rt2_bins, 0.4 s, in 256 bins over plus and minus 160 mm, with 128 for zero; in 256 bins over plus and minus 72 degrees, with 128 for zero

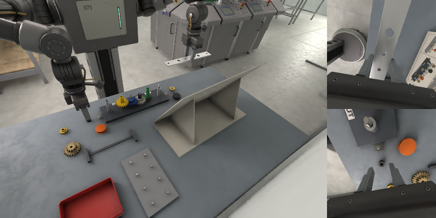R 475 -227 899, 0 0 -100, 100 -1 0, 38. L 427 327 997, 0 0 -100, 100 0 0, 39. Base. Camera 1010 -214 1401, -57 40 -71, 52 85 6

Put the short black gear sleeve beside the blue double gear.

0 128 128 105 128 128 128 181 128 128 128 128 128 128 188 128 128 128
